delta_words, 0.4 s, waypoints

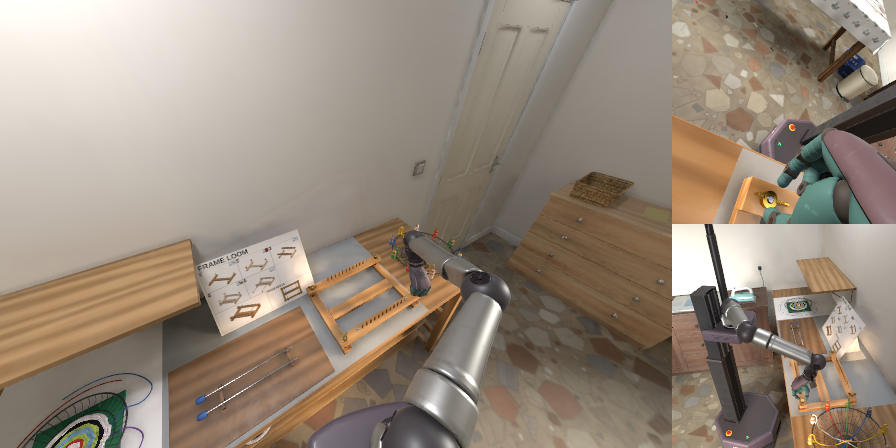R 340 795 586, -6 98 17, 33 18 -92, 12, tips 16 28 124, 15 66 125, 6 44 74, -10 40 66, -22 39 59. Base. Camera 890, 0 60 80, 100 0 0

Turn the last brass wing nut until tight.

R up 12 away 2 ccw 65 close 8t499504499i501496499m500500499r500500498l500500499 B500501500
